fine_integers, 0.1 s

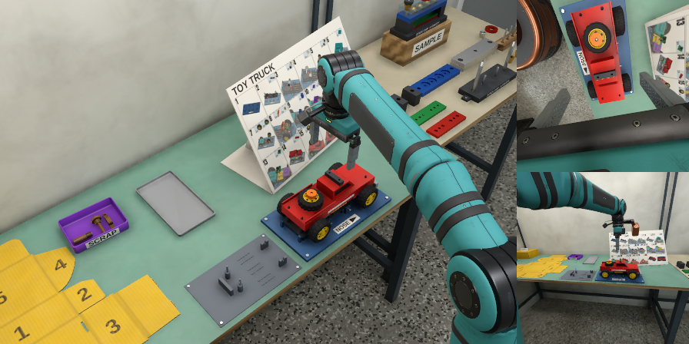R 693 -107 221, 0 0 -100, 98 21 0, 110. Camera -89 504 1098, 64 -33 -70, -47 -88 -1
69279,-10685,22089,-19675,-24465,67,11000

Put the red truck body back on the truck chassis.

69327,-10815,21922,-19672,-24458,41,11000
